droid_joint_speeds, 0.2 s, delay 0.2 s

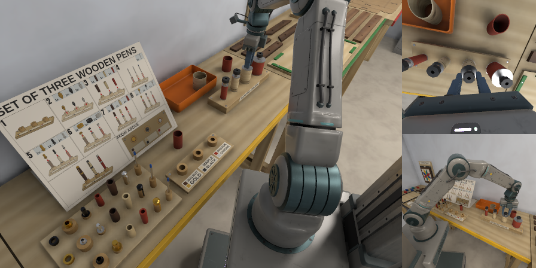R joints 82 41 11 78 -8 62 -59, 212 -584 980, 0 0 -100, -18 -98 0, 33. Torso joints 524. Base. Camera 217 312 1495, 12 -67 -73, -97 -23 5

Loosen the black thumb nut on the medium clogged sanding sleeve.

[-0.34, -0.01, -0.55, 0.00, 0.40, -0.01, 1.97, 0.70, -0.001, 0.000, 0.000, 0.00]
